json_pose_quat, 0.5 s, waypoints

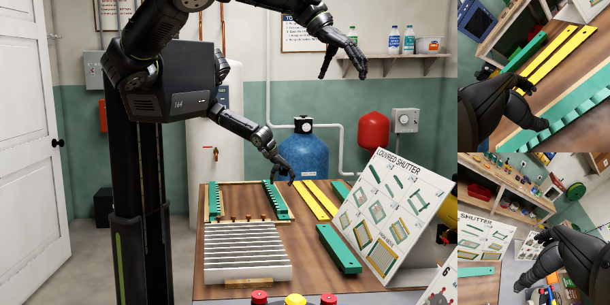R 568 2 512, 0 0 -100, 100 0 0, 81, tips 13 -10 103, 18 89 104, 3 90 105, -11 90 102, -24 88 86. L 227 449 78, -10 -5 -99, -83 -55 11, 57, tips 12 -4 104, 20 -74 105, 5 -74 105, -8 -34 55, -18 -33 49. Base. Camera 820 -969 539, -49 84 -21, 86 50 -2
{"right": {"position": [0.568, 0.002, 0.512], "rotation": [0.000, -0.707, -0.707, 0.001], "gripper": 0.081, "thumb": [0.013, -0.010, 0.103], "index": [0.018, 0.089, 0.104], "middle": [0.003, 0.090, 0.105], "ring": [-0.011, 0.090, 0.102], "little": [-0.024, 0.088, 0.086]}, "left": {"position": [0.227, 0.449, 0.078], "rotation": [0.046, 0.878, -0.474, -0.034], "gripper": 0.057, "thumb": [0.012, -0.004, 0.104], "index": [0.020, -0.074, 0.105], "middle": [0.005, -0.074, 0.105], "ring": [-0.008, -0.034, 0.055], "little": [-0.018, -0.033, 0.049]}, "base": [0.000, 0.000, 0.000]}

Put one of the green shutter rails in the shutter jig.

{"right": {"position": [0.569, 0.002, 0.511]}, "left": {"position": [0.408, 0.558, 0.083], "rotation": [0.056, 0.861, -0.505, -0.036], "gripper": 0.058, "ring": [-0.009, -0.033, 0.056], "little": [-0.018, -0.033, 0.050]}}
